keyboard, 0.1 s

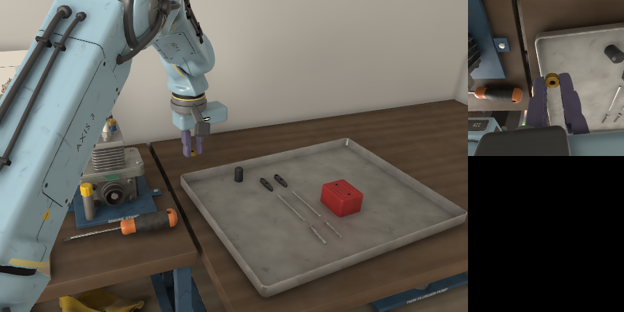R -77 409 774, 0 100 0, 84 0 54, 14. Base. Camera 507, 1 48 88, 100 -3 0

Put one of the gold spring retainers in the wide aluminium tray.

> d3 f19 w1 e2 x14
